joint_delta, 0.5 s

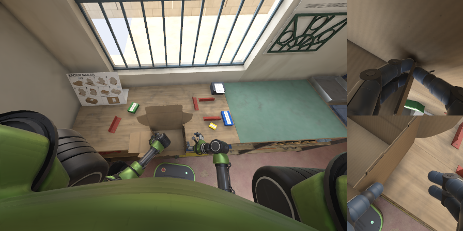R joints -4 -32 125 41 -89 28, 341 -94 159, 60 31 -74, 70 -66 29, 62, tips 0 -39 146, 12 39 146, -12 40 147. L joints -31 -19 96 -35 -95 -2, 374 191 29, 58 18 -80, -60 76 -26, 0, tips 0 18 143, 12 4 145, -12 2 145. Torso joints 762. Base. Camera 94 8 948, 47 6 -88, 12 -99 0

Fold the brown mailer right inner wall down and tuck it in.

R545503435684535686502t500498500i500500500m500500500 L500507473500518513500t500491497i500509496m500510495 B500500500
